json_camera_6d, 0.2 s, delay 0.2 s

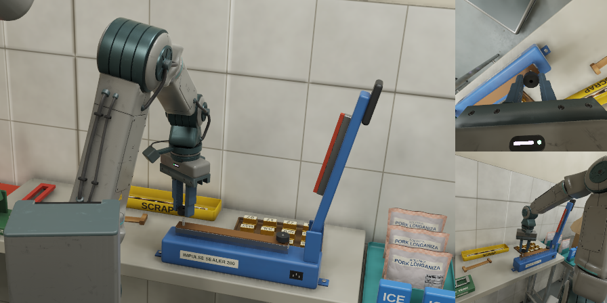R -95 122 1420, -5 93 36, -70 -29 65, 27. Base. Camera 1602, 5 -93 -36
{"arm": {"position": [-0.095, 0.122, 1.420], "rotation": [-0.710, 0.223, -0.668, -0.702, -0.291, 0.650], "gripper": 0.027}, "base": [0.000, 0.000, 0.000]}

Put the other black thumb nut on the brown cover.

{"arm": {"position": [-0.096, 0.133, 1.424], "rotation": [-0.712, 0.221, -0.666, -0.700, -0.287, 0.654], "gripper": 0.000}, "base": [0.000, 0.000, 0.000]}
